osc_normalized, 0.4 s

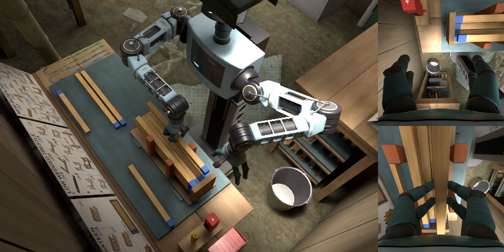R 359 109 232, 0 0 -100, -100 1 0, 19, tips 18 -17 131, 19 18 131, -19 17 131, -19 -18 131. L 332 381 372, 0 0 -100, -5 -100 0, 112, tips 19 66 131, 19 -66 131, -19 -66 131, -19 66 131. Base. Camera 764 591 1414, -35 -35 -87, -77 64 5

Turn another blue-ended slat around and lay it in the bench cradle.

[-0.038, -0.001, -0.285, -0.001, 0.001, 0.007, 0.94, 0.000, 0.000, 0.000, 0.000, 0.000, 0.000, 0.000, 0.000, 0.000, 0.000, 0.000, 0.000, 0.000, 0.000, 0.000, 0.000, 0.000, 0.000, -1.00, 0.000, 0.000, 0.000, 0.000, 0.000, 0.000, 0.000, 0.000, 0.000, 0.000, 0.000, 0.000, 0.000, 0.000, 0.000]
